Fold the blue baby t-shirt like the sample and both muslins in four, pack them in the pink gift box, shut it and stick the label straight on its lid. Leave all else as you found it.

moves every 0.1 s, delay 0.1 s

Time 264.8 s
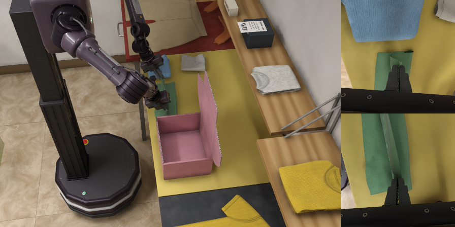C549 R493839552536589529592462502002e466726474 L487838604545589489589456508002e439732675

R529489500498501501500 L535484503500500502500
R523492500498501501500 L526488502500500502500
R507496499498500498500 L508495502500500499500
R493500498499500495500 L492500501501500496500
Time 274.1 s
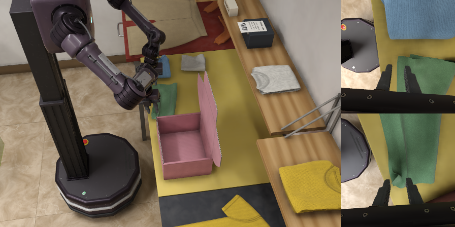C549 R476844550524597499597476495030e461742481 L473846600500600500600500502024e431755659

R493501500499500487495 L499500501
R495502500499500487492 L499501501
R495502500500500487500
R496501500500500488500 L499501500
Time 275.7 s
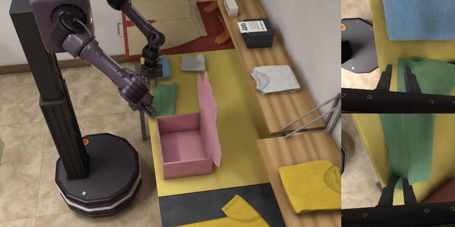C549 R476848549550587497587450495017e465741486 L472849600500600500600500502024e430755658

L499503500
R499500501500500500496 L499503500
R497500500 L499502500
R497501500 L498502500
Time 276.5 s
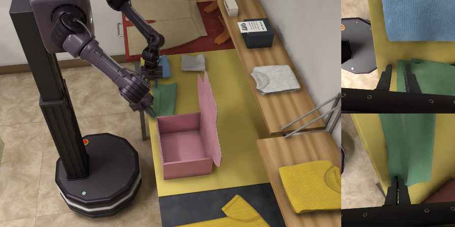C549 R476849549550586497586450495002e465741487 L473851600500600500600500502024e430756657

hold
R499500500
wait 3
L499500500
L499501500
L499503500
L499504500
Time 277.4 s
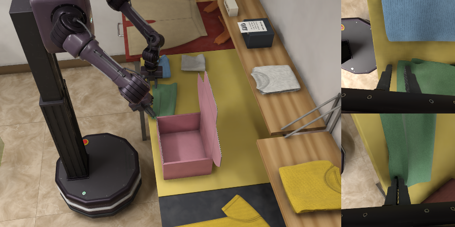C549 R476849549550586497586450495002e465741487 L473852600500600500600500502024e430756657

L499503500500500500497
hold
L500503500500500501492
L500503500
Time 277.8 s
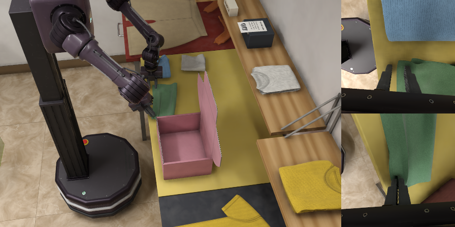C549 R476849549550586497586450495002e465741487 L473852600501600500600499502021e430756657

L500503501500500500497
hold
L500503501500500501496
hold
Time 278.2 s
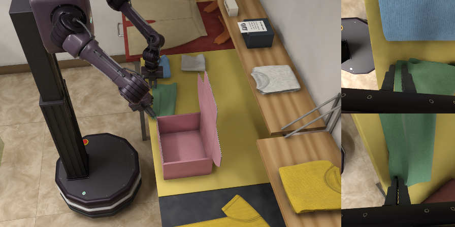C549 R476849549550586497586450495002e465741487 L474852600501600500600499501013e430756657

L500503501500500501497
hold
L500503501
hold
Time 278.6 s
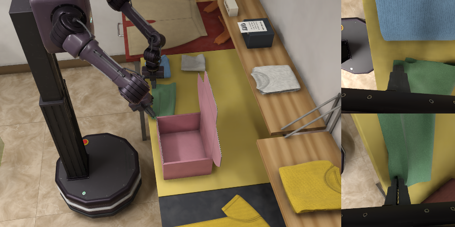C549 R476849549550586497586450495002e465741487 L474852600500600500600500501000e431756657

L500503501
hold
L500502501
hold
hold
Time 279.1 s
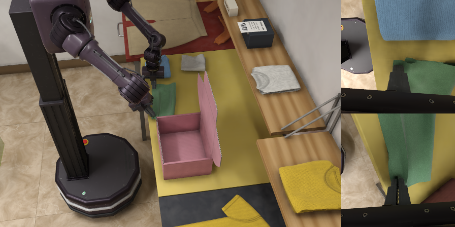C549 R476849549550586497586450495002e465741487 L475852600500600500600500501000e431756656

hold
L499497501
L499495501
L500494501
L500494500500499499508
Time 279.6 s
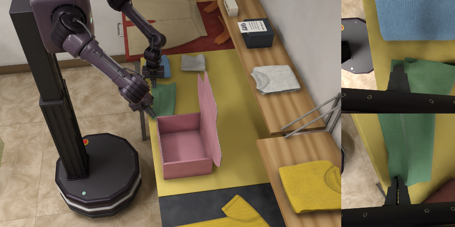C549 R476849549550586497586450495002e465741487 L475851600500600500600500501000e431756657

hold
L499498500500500499513
L500498500500500498500
L501499500500500498506
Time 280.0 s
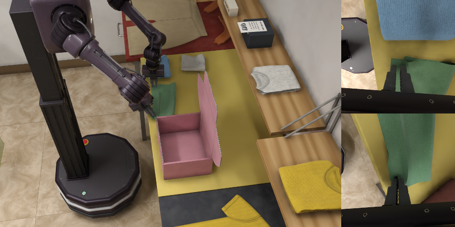C549 R476849549550586497586450495002e465741487 L475849600501600500600499502013e431755657

L501499501500500498500
L501499501500500498507
L501499501500500498500
L500500500500500498500
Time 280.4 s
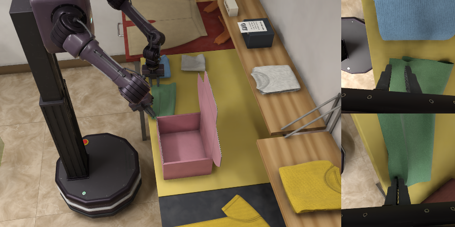C549 R476849549550586497586450495002e465741487 L476849600504600500600496502026e430755659

hold
L499501500
L499503500
L499504500
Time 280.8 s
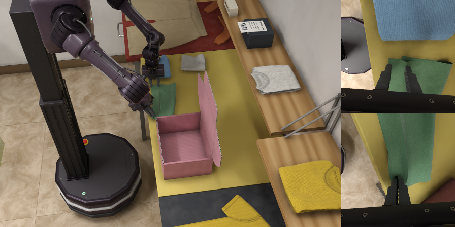C549 R476849549550586497586450495002e465741487 L476849600505600500600495502026e430755659

L499505500
L499505500
L499503500
hold
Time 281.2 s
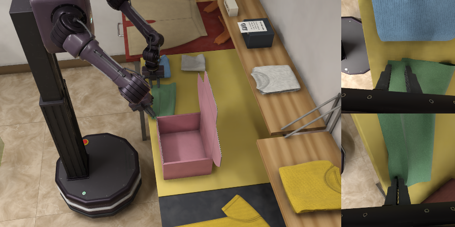C549 R476849549550586497586450495002e465741487 L476851600505600500600495502026e430756658

hold
hold
L499502500
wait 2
L499502500500500500495
L500502500
L501502500500500499490
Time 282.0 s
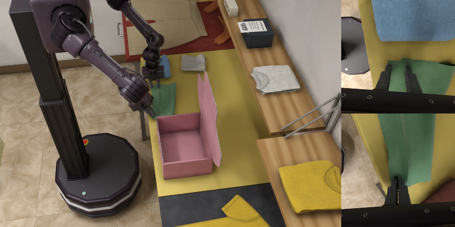C549 R476849549550586497586450495002e465741487 L476851600505600500600495502026e430756658

hold
L500502501500500500496
L501502501
L501502501500499499496
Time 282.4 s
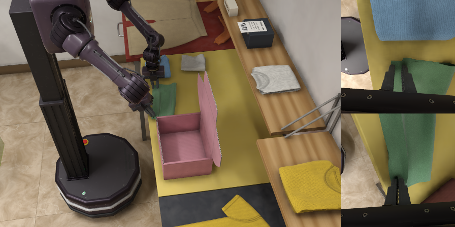C549 R476849549550586497586450495002e465741487 L476852600505600500600495502013e430756658

L501502501
L501502501500500500497
L501503501
L501503501
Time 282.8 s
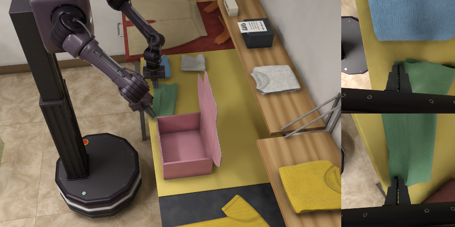C549 R476849549550586497586450495002e465741487 L477852600505600500600495502000e431756658

L501503501
hold
L500502501
hold
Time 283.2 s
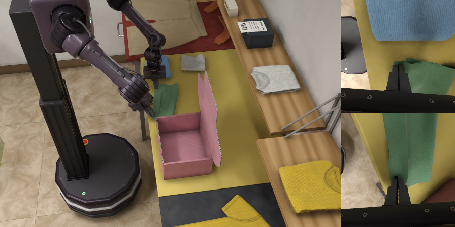C549 R476849549550586497586450495002e465741487 L478852600505600500600495502000e431756657

hold
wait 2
R499497500500500501500 L500500500500500498500
R500495500500501502500 L500497500500501497500
R500494500501501502500 L500495500500501496500
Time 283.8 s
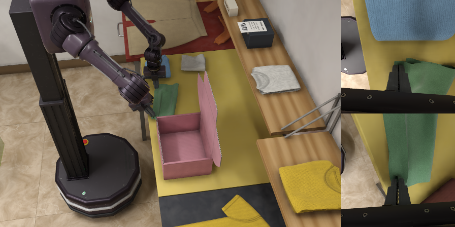C549 R476849549550587497587450495002e465741486 L478852600506600500600494502000e431755658

R500494500501501502500 L500493501500501496500
R500494500 L499493501500501497500
R500495500500501501500 L500493500500502497500
R500495500501501502500 L500493500500502497500
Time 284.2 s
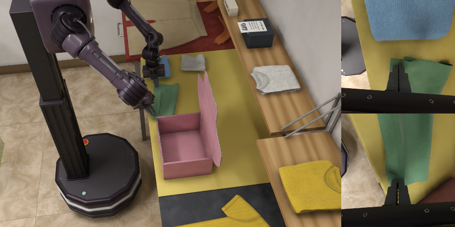C549 R476847549547588498588453493002e464741484 L478849600511599500599489500000e429755660

R500495500501501502500 L500494500500501497500
L500496500
hold
R499499500 L499499500
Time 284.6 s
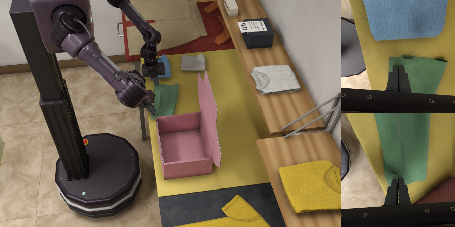C549 R477845549545589498589455492002e463741482 L479847600514599499599486498000e429754662

hold
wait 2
L498499500500492500506
L497499500499484501508
L497500499499482501500
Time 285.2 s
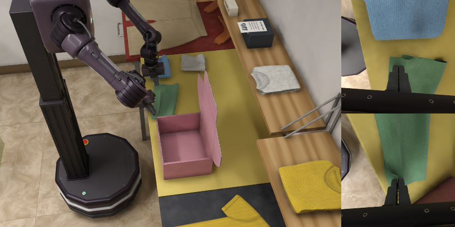C549 R477845549545589498589455492002e463741482 L478847600514599500599486503000e428754662

L497500499499482501509
L497500499499481501500
L497499500499481502503
L497499500499482502500
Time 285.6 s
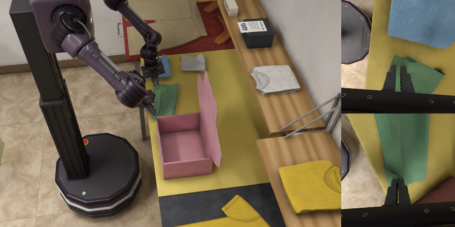C549 R477845549545589498589455492002e463741482 L478847600512599502594488531008e426758660

L497499499498482501503
L497500500498482501500
L497500500499482501500
L497500500499481501500
